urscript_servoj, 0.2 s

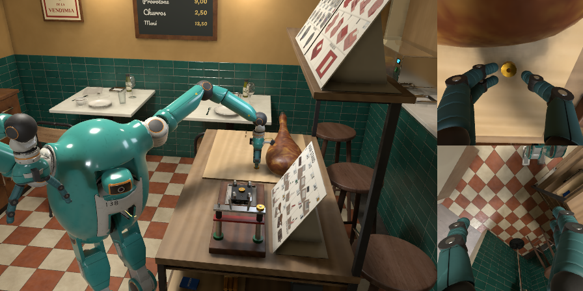R joints 15 130 23 113 137 -94 -53, 301 -321 1194, 0 0 -100, 0 100 0, 126, tips 0 -75 146, 12 74 147, -12 74 147. L joints 66 122 -99 81 -54 60 -89, 203 721 926, 0 0 -100, 64 -77 0, 36, tips 0 27 145, 12 -26 147, -12 -27 147. Torso joints 473. Base. Camera 1226 -531 1767, -65 63 -42, 69 73 1
servoj([0.2606, 2.2763, 0.3964, 1.9799, 2.3888, -1.6388, -0.9327]) # right
rq_move(0) # right
set_thumb([0.000, -0.075, 0.146]) # right
set_index([0.012, 0.074, 0.147]) # right
set_middle([-0.012, 0.074, 0.147]) # right
servoj([1.1538, 2.1218, -1.7281, 1.4086, -0.9403, 1.0437, -1.5453]) # left
rq_move(183) # left
set_thumb([0.000, 0.027, 0.145]) # left
set_index([0.012, -0.026, 0.147]) # left
set_middle([-0.012, -0.027, 0.147]) # left
set_torso([0.473])
set_base([0.000, 0.000, 0.0000])

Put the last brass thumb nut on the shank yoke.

servoj([0.2614, 2.2756, 0.3961, 1.9801, 2.3885, -1.6393, -0.9326]) # right
servoj([1.1406, 2.0992, -1.7556, 1.4063, -0.9223, 0.9987, -1.5530]) # left
set_index([0.012, -0.025, 0.147]) # left
set_middle([-0.012, -0.026, 0.147]) # left
